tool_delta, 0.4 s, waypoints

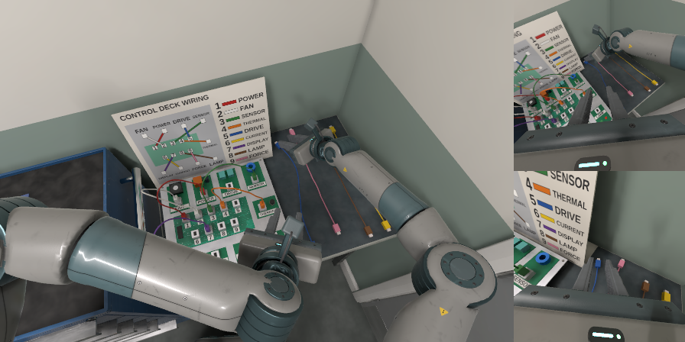R 63 735 528, -48 64 60, 79 0 62, 29. L 38 546 192, 17 70 70, 97 0 -23, 35. Base. Camera 805, -4 87 49, 100 5 0

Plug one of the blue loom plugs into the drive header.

R478499556501500499500 L500500500500500500500 B500500500
